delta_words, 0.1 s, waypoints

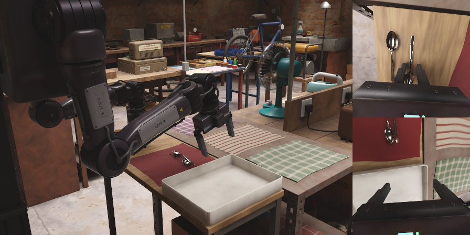R 121 405 989, 25 95 18, 77 -31 56, 110. L -164 502 1318, 7 100 5, 59 0 -81, 26. Base. Camera 526, -1 30 95, 100 3 0

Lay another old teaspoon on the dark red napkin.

R near 1 L down 5 away 1 tipnear 1 tipleft 1 B500500500
